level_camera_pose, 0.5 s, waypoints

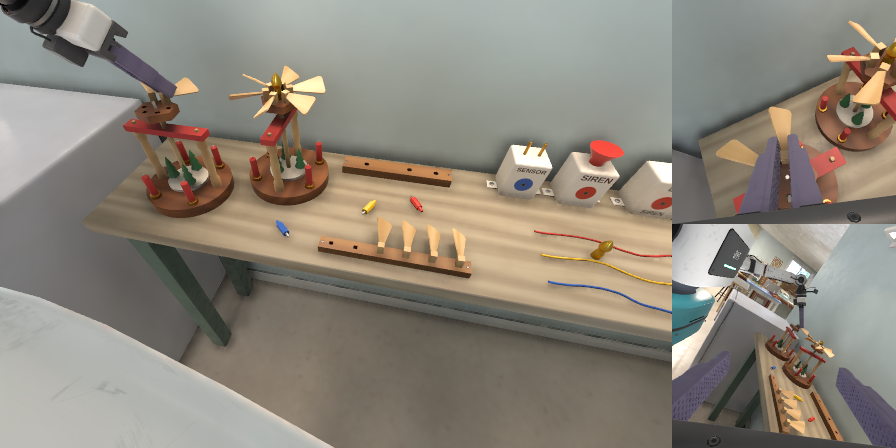R 360 204 41, -87 7 48, 41 -43 80, 128. L -308 247 543, 31 81 51, 86 0 -51, 11. Base. Head 24 49. Camera 467, 0 75 66, 100 0 0
R590551260413507548541457580128 L423562386531581551586500449011 B500500500 E500500

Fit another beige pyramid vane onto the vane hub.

L421562387514581557597499478000
